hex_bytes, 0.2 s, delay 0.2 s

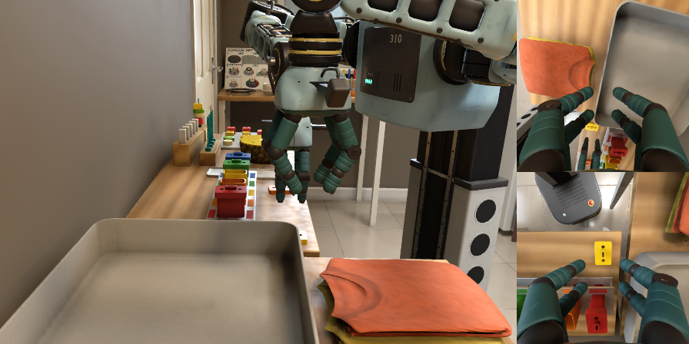R 61 266 768, 0 100 0, -1 0 -100, 46, tips 18 -31 130, 19 31 131, -19 31 131, -19 -31 131. L 63 167 524, 0 100 0, -98 0 -18, 25, tips 19 21 131, 19 -21 131, -19 -20 131, -19 21 131. Base. Camera 367, 0 29 96, 100 -1 0

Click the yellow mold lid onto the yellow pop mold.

8037FE8B4800800800962800800800800800800800800800800800800800800800800800800C5E800800800800800800800800800800800800800800800
